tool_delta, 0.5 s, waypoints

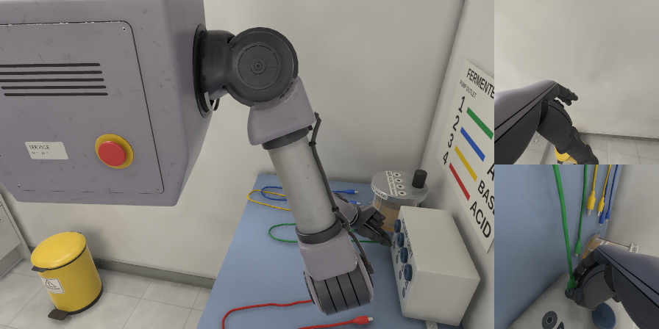R 363 659 683, 79 52 -33, 19 30 93, 2, tips 15 36 123, 22 60 125, 5 47 121, -12 43 56, -28 40 51. L -394 424 1029, 4 100 7, 29 5 -95, 96, tips 15 12 123, 26 -105 124, 5 -106 125, -16 -106 122, -40 -102 103. Base. Camera 713, -2 50 86, 100 4 0

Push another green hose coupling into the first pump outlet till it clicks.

R496498508500499500498t502522492i499482493m500497499r500500500l500500500 L501501501500500500500 B500500500
